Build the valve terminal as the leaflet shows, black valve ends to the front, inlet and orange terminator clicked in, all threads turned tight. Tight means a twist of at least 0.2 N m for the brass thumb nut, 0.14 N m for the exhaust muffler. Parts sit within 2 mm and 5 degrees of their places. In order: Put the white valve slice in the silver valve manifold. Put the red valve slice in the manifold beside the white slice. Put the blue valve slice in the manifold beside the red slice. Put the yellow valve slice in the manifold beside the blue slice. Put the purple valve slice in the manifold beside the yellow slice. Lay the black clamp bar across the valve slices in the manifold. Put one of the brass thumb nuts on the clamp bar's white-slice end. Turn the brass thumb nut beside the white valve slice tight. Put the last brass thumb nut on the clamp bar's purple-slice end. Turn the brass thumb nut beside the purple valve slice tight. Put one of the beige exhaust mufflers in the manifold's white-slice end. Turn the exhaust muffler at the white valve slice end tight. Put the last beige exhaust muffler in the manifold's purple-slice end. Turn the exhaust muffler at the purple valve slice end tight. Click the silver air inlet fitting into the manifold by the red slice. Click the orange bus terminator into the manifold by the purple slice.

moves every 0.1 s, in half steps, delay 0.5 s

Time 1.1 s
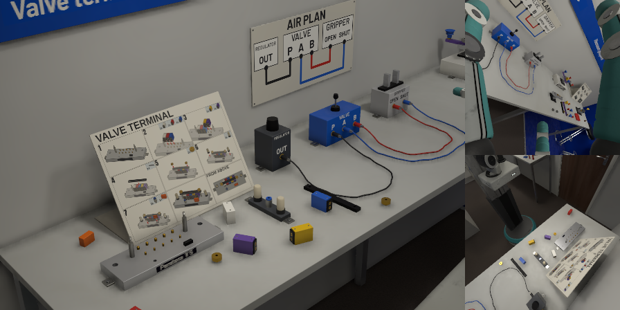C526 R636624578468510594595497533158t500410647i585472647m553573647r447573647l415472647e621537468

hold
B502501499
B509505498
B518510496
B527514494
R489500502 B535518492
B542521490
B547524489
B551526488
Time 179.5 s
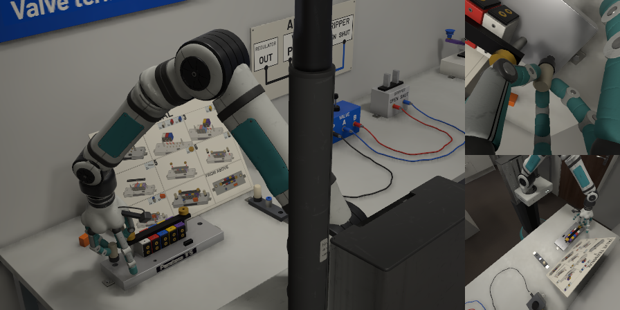C526 R421709563500597524405508468017t500483647i589471645m510513647r490513646l411471645e487582505

R502508499
R502510499
hold
hold
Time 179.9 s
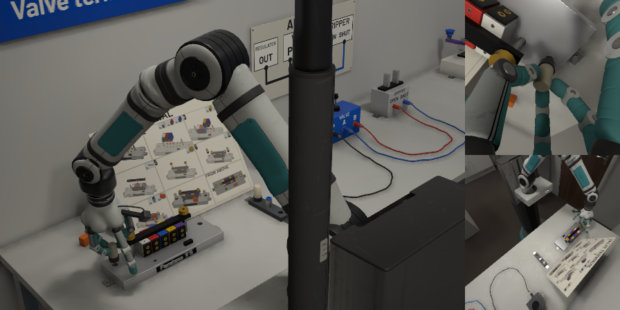C526 R421709563500598521405507468017t500483647i589471645m510513647r490513646l411471645e486583506

R504498499
hold
hold
R502498500500540500500t500509495m495492495r504495497
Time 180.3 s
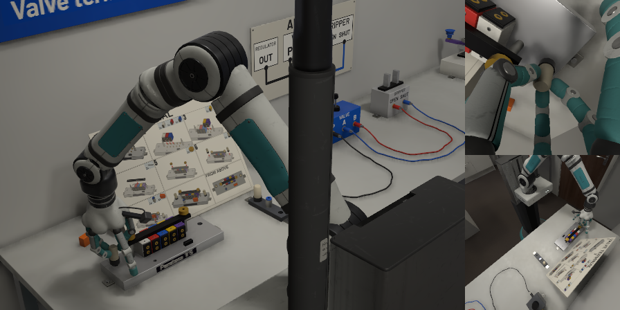C526 R421711563500598520406507468017t500483647i589471645m510513647r490513646l411471645e486584507

R500498500500580500500t500510495r505494497
R500498500500596500500m494491494r505493496
R500498502500604500500
R500498502500610500500
R501498502500614500500r504493497
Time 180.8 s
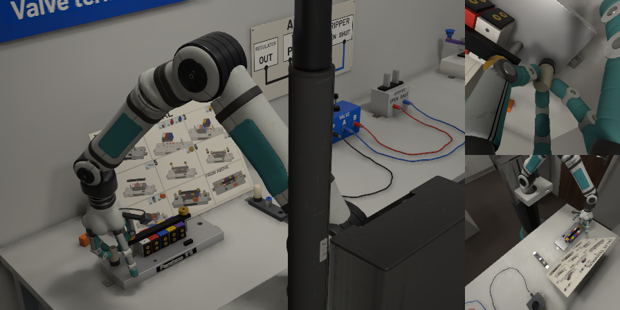C526 R421711563501598520404507472017t500484647i589471645m510513647r490513646l411471645e486584507

R501498502500616502500
R501498502500616502500
R503498503500594498500t500506497m496495497r502496498
R502498500500548492500t500501500m500499500r501500500
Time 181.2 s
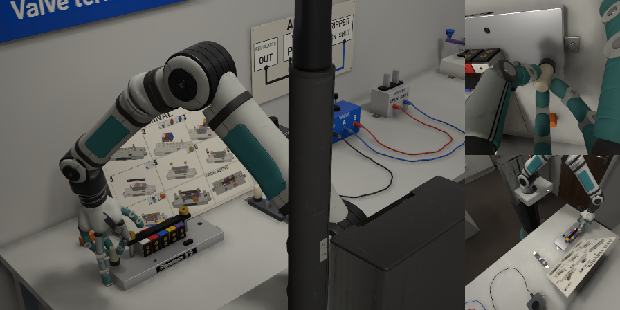C526 R421711563516598512416507554016t500484647i589471645m510513647r491513646l411471645e480590510

R502498499500492492500t500499500m500501500r500501500
R503500497501436496500m500501500
R503500495500402500500t500499499m501501499r499501499
R503498497500390500500r499501499
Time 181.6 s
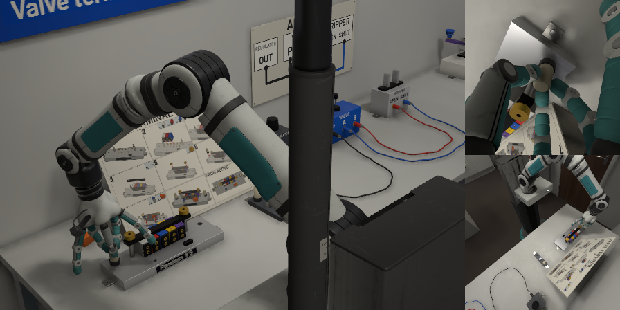C526 R421712563519598498476507597016t500484647i589471645m510513647r491513647l411471645e478594514

R503496497500390500500t500497499i502499499m502501499r499503499l498499499
R505498497502390500500t500498500m502501500r499502500
R507498498501392502500i504499498m501501500l496499498
R507496498500396500500i512496493l489496494
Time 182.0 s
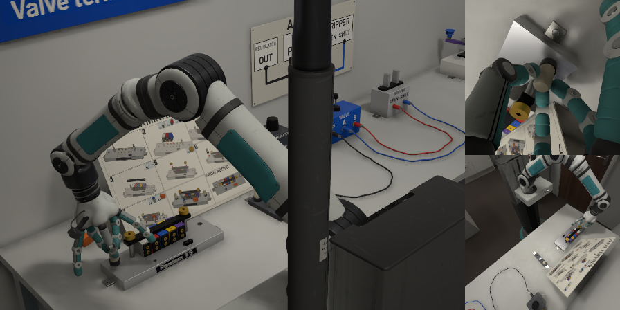C526 R421712563524597503458508590019t500482647i589471645m510515647r490514647l411471645e477595514

R506496500500412500500t500502500i522493485m498499500r501499500l478493485
R504498499500452500500t500505500m497497500r502496500
Rt500505500
Rt500505500m497496500r503496500
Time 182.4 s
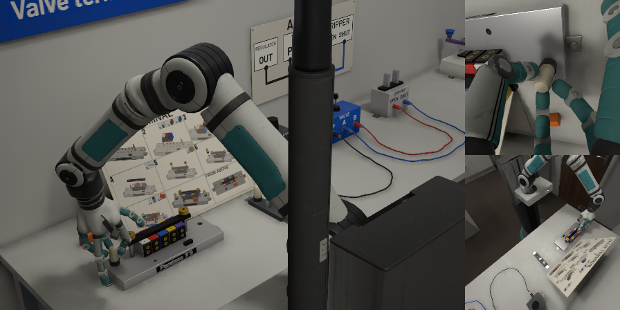C526 R421712563514597520404507529024t500480646i590470644m512516646r489516646l410471644e480589509

R502498500500512500500t500502499m499499499r501499499
R500498500500550500500t500505497i498501501m497497498r503497498l502500502
R500500502500586500500t500509494i494502505m495494495r504494495l505501504
R500500502500602500500t500510494m494493495r505492495l506502505
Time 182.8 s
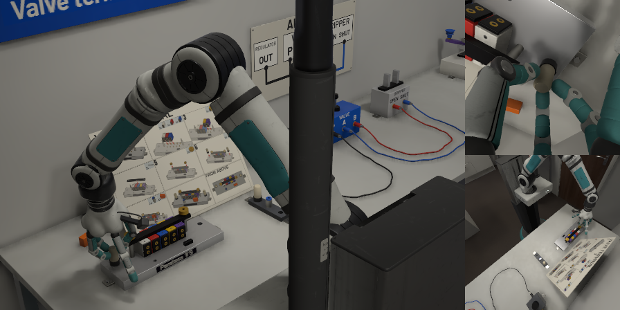C526 R421712563502597524403508478020t500483647i610464631m511515647r489515647l390464631e485584506

R500498502500608500500i494502505r504493496l506502505
R500496502500610500500i494502505m494495496l506502505
R501496504500610500500i494502505l506502505
R501496504500608500500i494502504l506502504
